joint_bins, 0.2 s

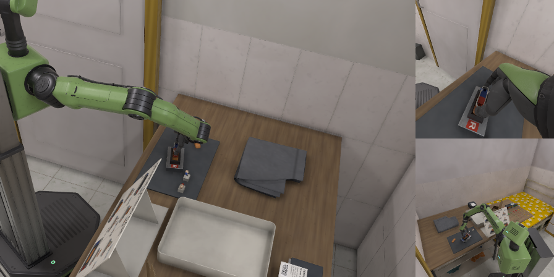R joints -50 115 73 59 93, 425 -445 99, -24 25 -94, 73 68 0, 36, tips 15 11 124, 15 80 126, 6 44 67, -10 42 59. Torso joints 636. Camera -504 -1316 1312, 59 45 -67, 68 -72 11

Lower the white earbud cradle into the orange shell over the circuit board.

128 128 128 129 128 56 128 128 128 128 128 128 128 128 128 128 128 128 123
